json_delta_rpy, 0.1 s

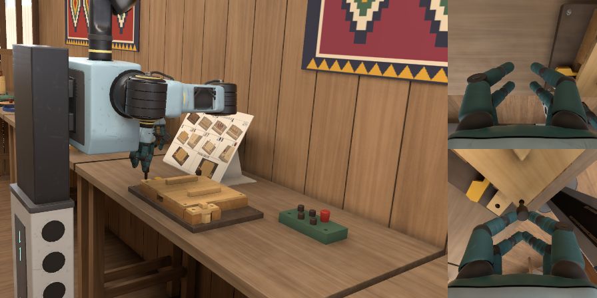R 249 139 910, -8 4 -100, -71 -71 2, 12, tips 19 -14 130, 19 15 130, -19 5 127, -19 -5 127. L 381 299 934, 0 0 -100, 0 -100 0, 25, tips 18 20 131, 19 -21 131, -19 -21 131, -19 21 131. Base. Camera -431 -1203 1313, 59 78 -22, 80 -59 6

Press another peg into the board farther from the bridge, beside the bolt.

{"right": {"position": {"x": 0.2, "y": 1.0, "z": -2.3}, "grip": 0.00}}
